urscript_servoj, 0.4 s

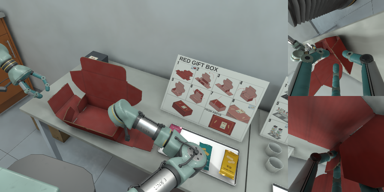R joints 78 37 -73 121 -158 106 134, 542 -115 40, 54 15 -83, -5 99 15, 0, tips 0 -6 145, 6 7 144, -4 6 145. L joints 86 62 -69 90 -82 102 85, 482 260 146, -3 -73 -68, 6 68 -73, 40, tips 0 28 147, 24 -14 147, -24 -14 147. Torso joints 189. Base. Camera -19 -334 746, 72 17 -67, 28 -96 6
servoj([1.3528, 0.6542, -1.2711, 2.1052, -2.7584, 1.8525, 2.3386]) # right
rq_move(255) # right
set_thumb([0.000, -0.006, 0.145]) # right
set_index([0.006, 0.007, 0.144]) # right
set_middle([-0.004, 0.006, 0.145]) # right
servoj([1.4935, 1.0836, -1.2097, 1.5686, -1.4317, 1.7760, 1.4900]) # left
rq_move(184) # left
set_thumb([0.000, 0.028, 0.147]) # left
set_index([0.024, -0.014, 0.147]) # left
set_middle([-0.024, -0.014, 0.147]) # left
set_torso([0.189])
set_base([0.000, 0.000, 0.0000])

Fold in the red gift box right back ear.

servoj([1.3401, 0.6494, -1.2782, 2.0901, -2.7514, 1.8464, 2.3334]) # right
rq_move(185) # right
set_thumb([0.000, 0.022, 0.124]) # right
set_index([-0.025, -0.015, 0.114]) # right
set_middle([0.028, -0.017, 0.112]) # right
servoj([1.3366, 1.1030, -1.1989, 1.5916, -1.3678, 1.6293, 1.4521]) # left
rq_move(183) # left
set_thumb([0.000, 0.028, 0.146]) # left
set_index([0.024, -0.014, 0.146]) # left
set_middle([-0.025, -0.014, 0.146]) # left
